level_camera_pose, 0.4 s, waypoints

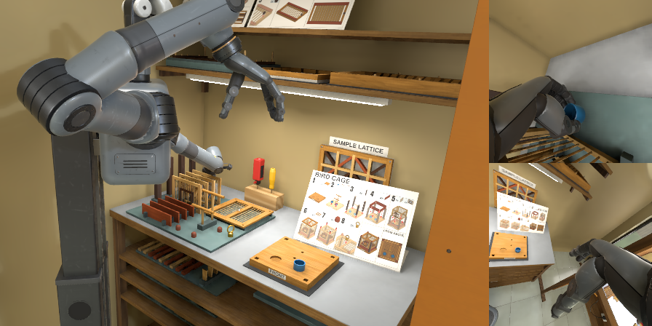R 21 147 876, 0 100 0, 98 0 21, 96, tips 17 -13 122, 29 106 123, 6 107 125, -18 107 121. L -145 714 1857, -15 97 -17, 15 -14 -98, 31, tips 16 -22 123, 26 -70 124, 6 -70 124, -13 -40 60. Camera 1588, 2 29 96, 100 -6 0
R505537469500600500598500521096t500500500i500500500m500500500r500500500 L464679714485597483515486402031t500500500i500500500m500500500r500500500

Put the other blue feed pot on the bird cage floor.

L468671712485597483513485402016t504467489i499517495m500518493r500499497
